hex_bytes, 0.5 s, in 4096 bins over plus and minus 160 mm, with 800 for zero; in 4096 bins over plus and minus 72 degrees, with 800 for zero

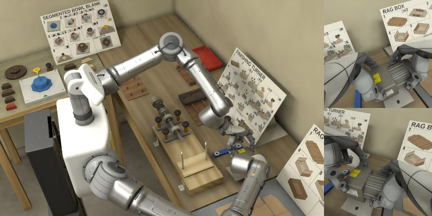R 252 1416 1176, -16 91 39, 92 0 39, 68, tips 12 9 134, 26 92 135, 6 93 135, -11 91 131. L 224 1392 1241, 12 94 -32, -92 -1 -38, 73, tips 11 -7 134, 25 -97 135, 6 -97 135, -11 -47 60. Base. Camera 1492, -6 66 74, 100 9 0

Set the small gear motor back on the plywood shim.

9497F95458008008007E38008008007FA80180C80080080080080080090A80B5288077FC7FD6F8800800800800800800800800800800800800800800800
